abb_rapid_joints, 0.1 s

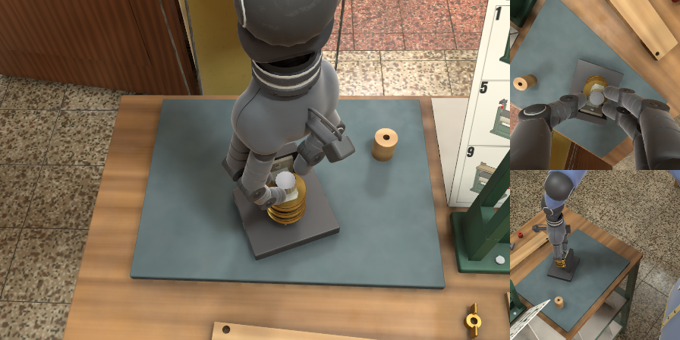R joints 126 32 -118 124 -68 21 -109, 624 -128 132, -1 -1 -100, 28 -96 1, 25, tips 0 -25 177, 15 23 178, -15 23 178. Torso joints 610. Camera 907 -217 642, -50 9 -86, 29 95 -7
MoveAbsJ [125.7,32.4,-118.1,123.5,-68.1,20.7,-108.8], vmax, fine, tool0;
g_MoveTo 25.0;
Set_thumb [0.0,-24.5,176.9];
Set_index [15.2,23.1,178.0];
Set_middle [-15.2,22.9,178.1];
Set_torso [609.9];

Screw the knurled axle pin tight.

MoveAbsJ [126.7,32.8,-117.7,123.1,-68.8,22.1,-109.5], vmax, fine, tool0;
g_MoveTo 24.5;
Set_thumb [0.0,-24.6,176.9];
Set_index [15.2,22.9,177.9];
Set_middle [-15.2,22.6,178.0];
